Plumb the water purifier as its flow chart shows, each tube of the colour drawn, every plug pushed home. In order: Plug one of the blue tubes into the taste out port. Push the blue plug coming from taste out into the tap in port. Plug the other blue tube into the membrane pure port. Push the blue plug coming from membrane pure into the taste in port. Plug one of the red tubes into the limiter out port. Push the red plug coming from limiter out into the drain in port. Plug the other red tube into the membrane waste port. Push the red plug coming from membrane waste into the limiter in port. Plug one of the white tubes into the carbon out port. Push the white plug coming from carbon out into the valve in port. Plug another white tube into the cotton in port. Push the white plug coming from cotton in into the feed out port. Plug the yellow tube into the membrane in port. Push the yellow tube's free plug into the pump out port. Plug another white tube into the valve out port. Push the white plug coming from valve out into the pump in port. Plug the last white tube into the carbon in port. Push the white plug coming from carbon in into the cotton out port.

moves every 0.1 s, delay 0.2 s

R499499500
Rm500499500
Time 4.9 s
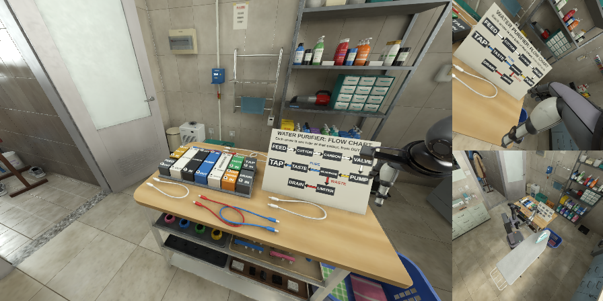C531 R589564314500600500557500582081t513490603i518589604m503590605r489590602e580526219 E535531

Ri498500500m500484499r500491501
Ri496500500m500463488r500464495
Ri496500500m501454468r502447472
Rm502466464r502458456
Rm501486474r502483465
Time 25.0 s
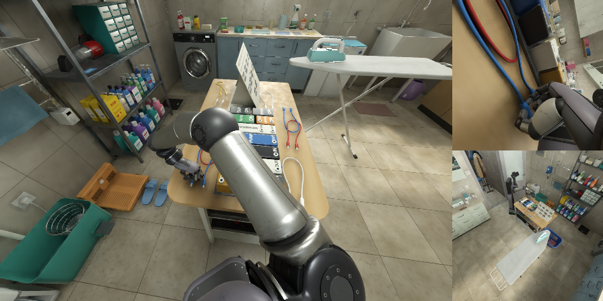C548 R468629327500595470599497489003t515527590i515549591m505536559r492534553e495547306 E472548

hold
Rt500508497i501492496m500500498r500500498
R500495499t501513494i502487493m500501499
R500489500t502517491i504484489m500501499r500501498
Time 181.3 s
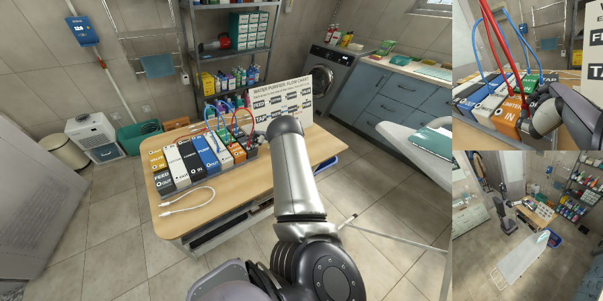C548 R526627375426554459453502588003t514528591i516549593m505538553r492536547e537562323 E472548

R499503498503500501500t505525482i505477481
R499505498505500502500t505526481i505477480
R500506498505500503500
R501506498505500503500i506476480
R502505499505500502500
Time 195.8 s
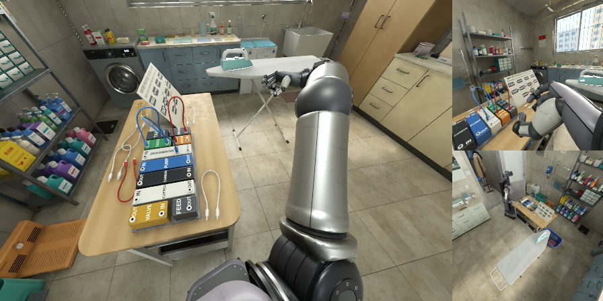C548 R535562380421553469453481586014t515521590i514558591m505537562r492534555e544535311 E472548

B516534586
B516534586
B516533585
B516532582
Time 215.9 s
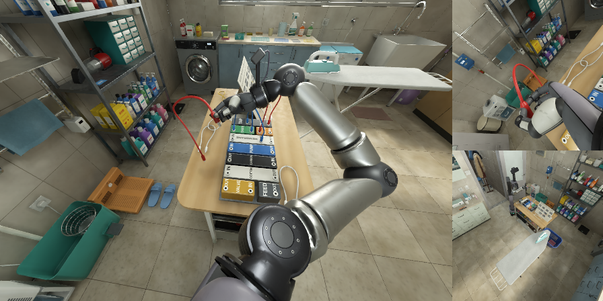C548 R492557331427525437453549574002t517529590i515549592m505538552r491536547e582574296 E446548

hold
hold
hold
hold
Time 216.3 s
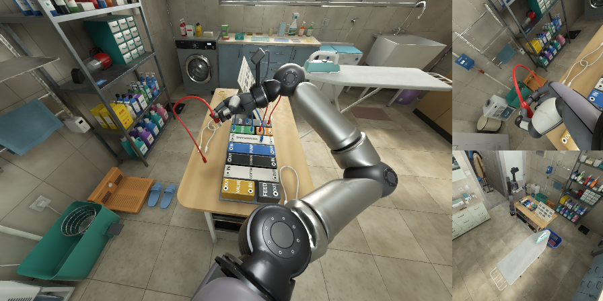C548 R492557331427525437453549574002t516529591i515549592m505538552r491536547e582574296 E446548

hold
hold
hold
hold
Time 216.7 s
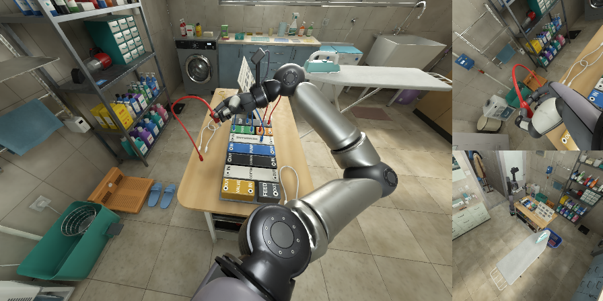C548 R492557331427525437453549574002t516529591i515549592m505538552r491536547e582574296 E446548

Rt499516491i504483487
hold
hold
hold
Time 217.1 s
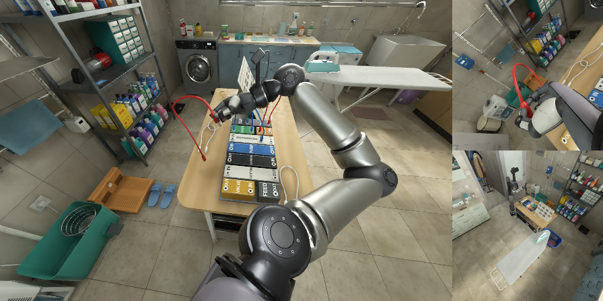C548 R492557331427525437453549574002t516529591i515549592m505538552r491536547e582574296 E446548

hold
hold
hold
hold
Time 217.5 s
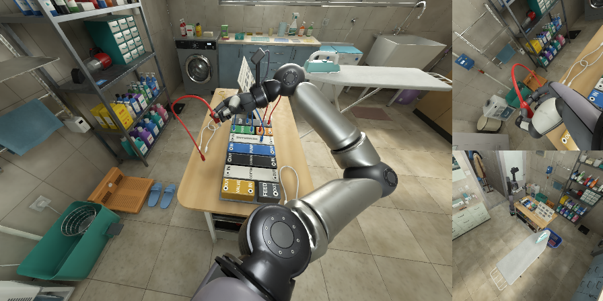C548 R492557331427525437453549574002t516529591i515549592m505538552r491536547e582574296 E446548

hold
hold
R498497499e500497500
R498491500e500491500
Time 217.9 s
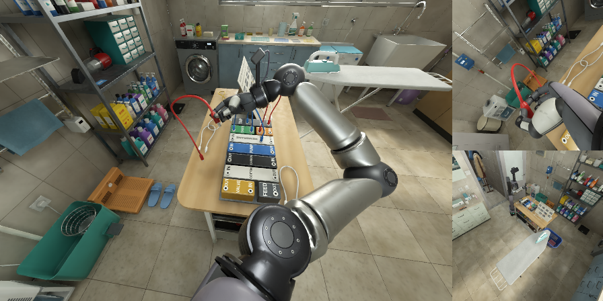C548 R492557331427525437453549574002t516529591i515549592m505538552r491536547e582574296 E446548

R498482499e500483500
R499473499e500476501
R499470499e498476503
R499471500e499475502
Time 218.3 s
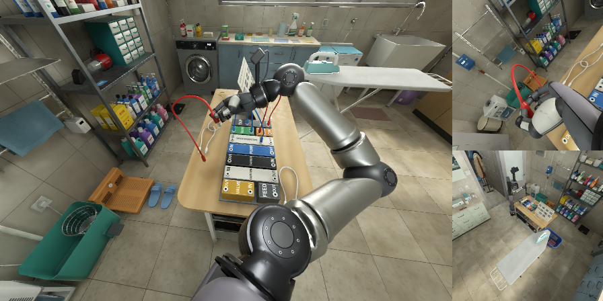C548 R491557331427525437453549574002t515529590i515549592m505538552r491536547e582574296 E446548

R499471500e499474501
R499473500e500472499
R499472499e501471499
R499475499e500475499
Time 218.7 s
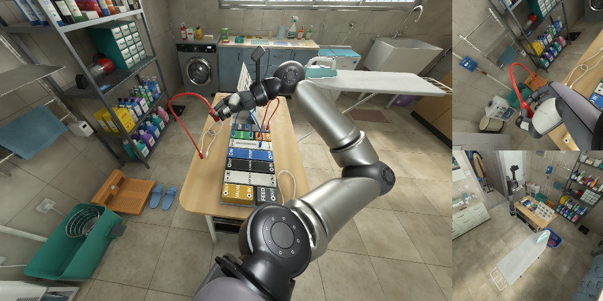C548 R491556331427525437453549574002t515529590i515549592m505538552r491536547e582574297 E446548

R499478499e501477498
R499484500e501480498
hold
hold
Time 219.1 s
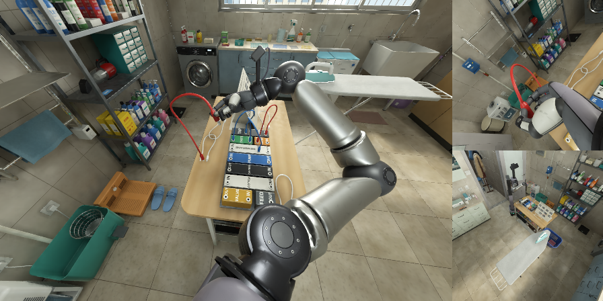C548 R492556331427525437453549574002t515529590i515549592m505538552r491536547e582574297 E446548

hold
hold
Rt499516492
hold
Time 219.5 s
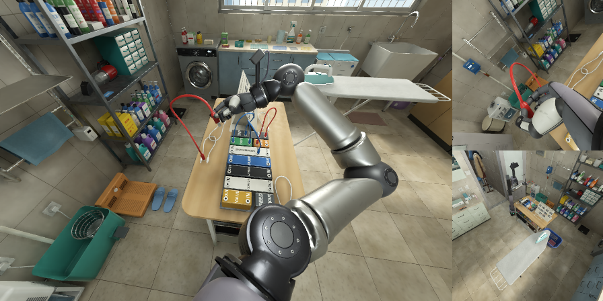C548 R492557331427525437453549574002t515529590i515549592m505538552r491536547e582574296 E446548

hold
R498499499 B495496497
B487489490
B477481483
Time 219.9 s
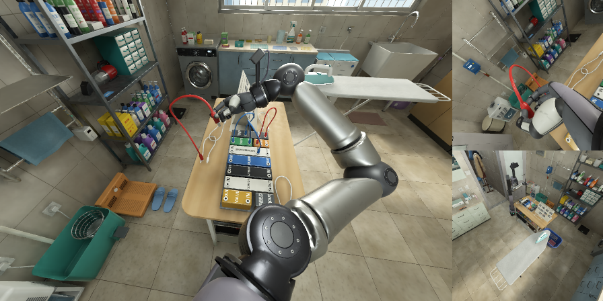C548 R492557331427525437453549574002t514529591i515549592m505538552r491536547e582574296 E446548

B468474476
B460468470
B454463464
B449460461
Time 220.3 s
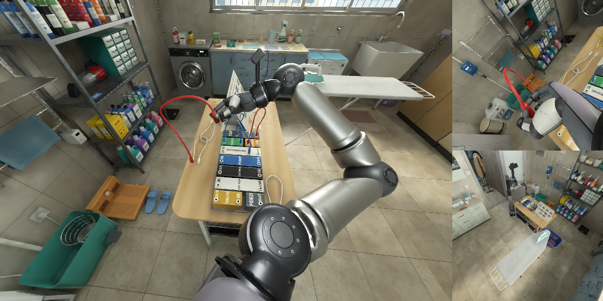C548 R492557331427526437453549574002t513529590i515549592m505538552r491536547e583574296 E446548

B446458459
B445458459
B447458459
Rt503515492 B450461462
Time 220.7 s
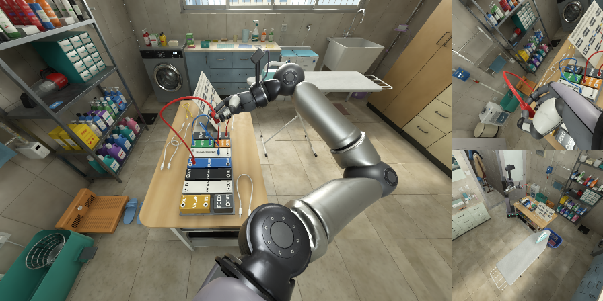C548 R492557331427525437453549574002t512529590i515549592m505538552r491536547e582573296 E446548

B455464465
B461469470
B469475476
B478483483
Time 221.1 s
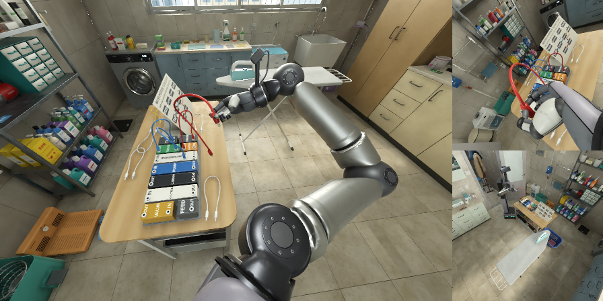C548 R491557330427525437453549574002t513529590i515549592m505538552r491536547e581574296 E446548

B488491491
hold
hold
hold
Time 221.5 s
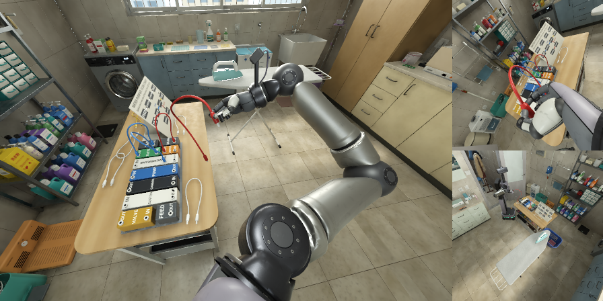C548 R491556330427525437453548574002t513529590i515549592m505538552r491536547e580573297 E446548

R501499500
hold
hold
hold
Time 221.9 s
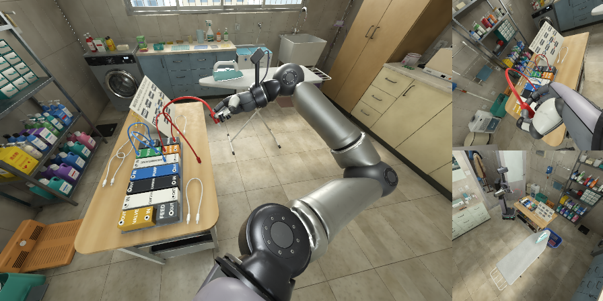C548 R491557331427525437453549574002t513529590i515549592m505538552r491536547e582574296 E446548

hold
hold
hold
hold
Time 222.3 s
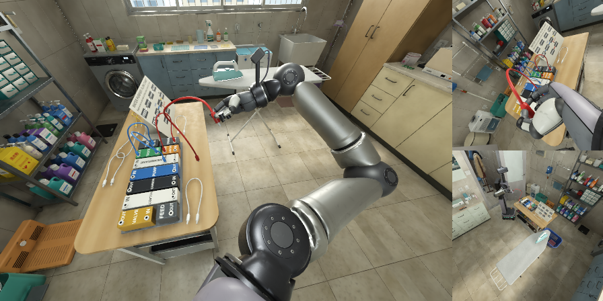C548 R491556331427525437453549574002t513529590i515549592m505538552r491536547e582574296 E446548

hold
E501500
E516500
E544500
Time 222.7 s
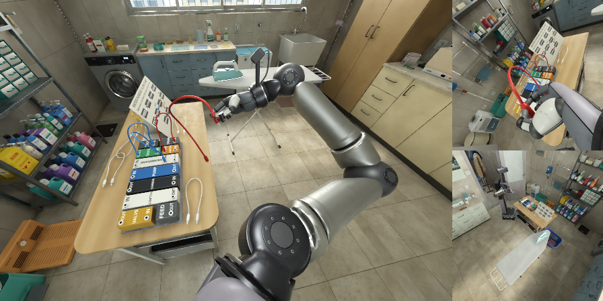C548 R491556331427525437453549574002t513529590i515549592m505538552r491536547e582574296 E446548

Rt503516492 E579500
E605500
E614500
E602500
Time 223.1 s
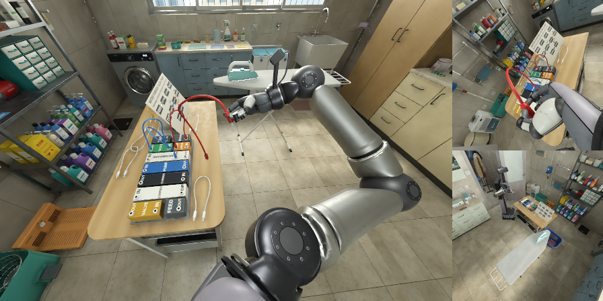C548 R505556331419525447463549579002t514529590i515549592m505538552r491536547e590574285 E454548

E572500
hold
hold
hold
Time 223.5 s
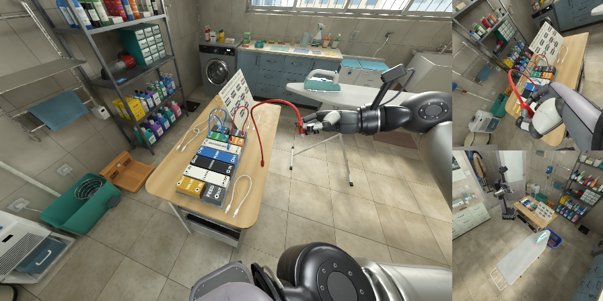C548 R547556320404525486500549587002t515529590i515549592m505538552r491536547e605574242 E479548

hold
hold
hold
hold
